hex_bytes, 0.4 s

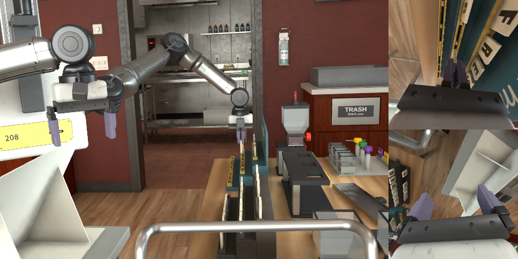R -223 151 760, 0 100 0, -89 0 -46, 94. L 172 361 1573, 0 100 -1, 99 0 -12, 5. Base. Camera 508, -1 19 98, 100 5 0

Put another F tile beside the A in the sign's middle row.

80080080080080080000099F8238DC800800800FFF800800800
